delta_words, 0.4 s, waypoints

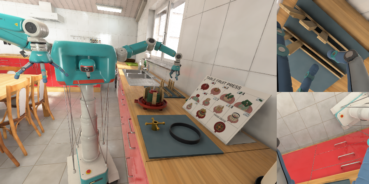R -432 170 597, 0 100 -1, 80 0 59, 126, tips 0 -95 108, 95 0 109, 0 95 109, -93 0 110. L 382 252 1294, -1 99 13, 100 0 6, 27, tips 0 20 123, 90 0 114, 0 -20 123, -96 0 109. Base. Camera 416, 3 32 95, 100 -8 0

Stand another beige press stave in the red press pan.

R right 0 tipaway 0t500500500i500500500m500500500r498500498 L right 15 down 33 away 27 tipaway 1 ccw 5 open 1t500500500i504500496m500500500r499500500 B500500500
